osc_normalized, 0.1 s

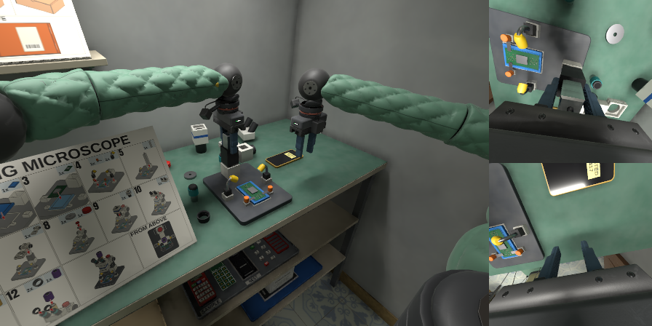R 578 -601 932, -1 0 -100, 1 -100 0, 40. L 722 -404 944, 0 0 -100, 100 0 0, 43. Base. Camera 135 -60 1296, 70 -48 -52, -57 -82 0

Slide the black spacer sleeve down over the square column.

[0.000, 0.000, 0.000, 0.000, 0.000, 0.000, 0.28, 0.001, -0.001, -0.004, 0.000, 0.000, 0.000, 0.02, 0.000, 0.000, 0.000]
